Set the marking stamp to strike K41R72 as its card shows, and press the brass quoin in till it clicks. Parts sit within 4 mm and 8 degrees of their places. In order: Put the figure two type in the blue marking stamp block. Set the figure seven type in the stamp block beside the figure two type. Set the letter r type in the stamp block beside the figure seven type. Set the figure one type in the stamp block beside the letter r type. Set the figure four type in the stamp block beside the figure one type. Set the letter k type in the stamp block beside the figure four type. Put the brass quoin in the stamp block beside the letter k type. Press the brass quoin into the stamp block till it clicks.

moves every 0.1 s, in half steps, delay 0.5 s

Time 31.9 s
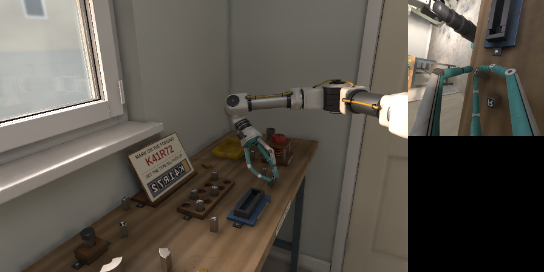C519 R560613466540567438464574556018t500485699i514507699m486507699e615545477

R497500505m521499494
hold
Ri478499494m521500494
hold
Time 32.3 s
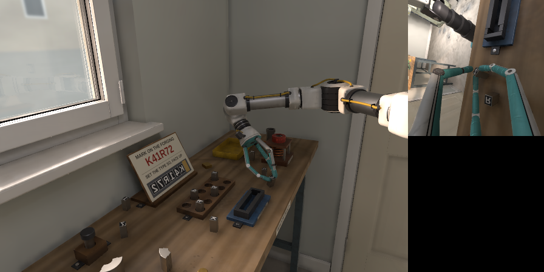C519 R559613467540567438464574556017t500485699i514506699m487506699e613545477

hold
Rt500494500i483502494m516503494
Rt500491500i487505494m512506495
Ri488506494m511507495
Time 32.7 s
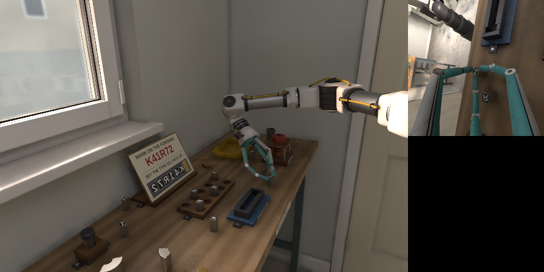C519 R558613469540567438464574556017t500485699i514506699m486506699e611544477

Ri489505495m510506496
Ri491504497m509505497
Ri492504498m507504498
Ri493503499m506503499
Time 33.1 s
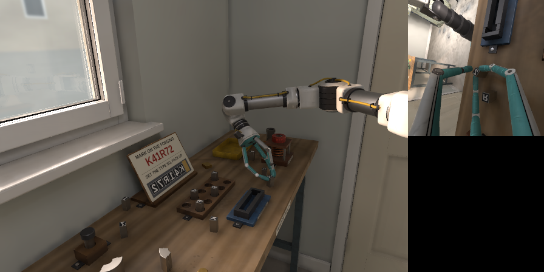C519 R558613469540567438464574556020t500482699i514507699m486508699e611544477

Ri494503500m505503500
Ri495503500m504503500
Ri496502500m503502500
Ri498502500m502501500
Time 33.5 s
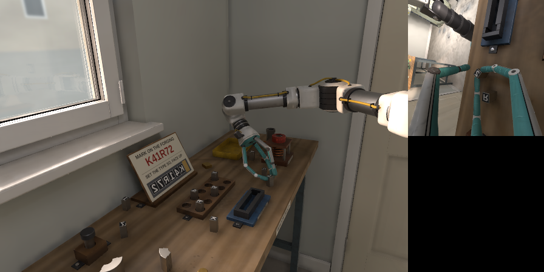C519 R558613469540567438464574556028t500476699i514512697m486512697e611544477

Ri499501501m501501501
R501496496i500501501m500501501
R501488496i500500501m499500501
R501474496i501500500m498500500e496482499
R502454497501498503500i502499500m498499500e503466499
